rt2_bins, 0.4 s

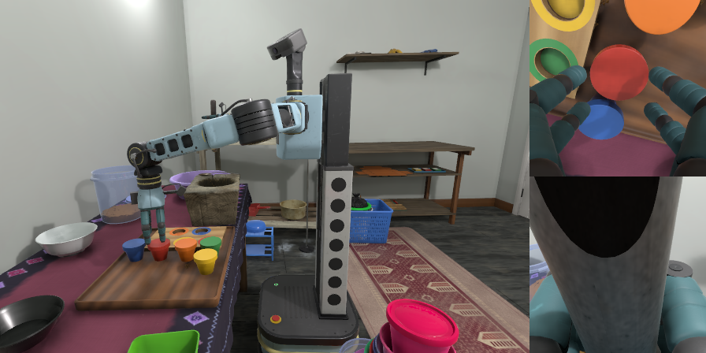R 523 -323 1078, 95 31 -5, 31 -95 0, 0, tips 19 12 115, 19 -17 84, -19 -20 80, -19 10 103. L 462 437 791, 0 0 -100, -39 92 0, 51, tips 18 33 131, 19 -34 131, -19 -34 131, -19 33 131. Base. Camera 118 1118 1106, 5 -97 -22, -100 -5 -2

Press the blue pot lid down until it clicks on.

0 128 128 128 128 128 128 255 128 128 128 128 128 128 128 128 128 128 128 128 138 128 128 128 129 128 172 128 123 128 128 132 128 128 132 128 128 124 128 128 128 128
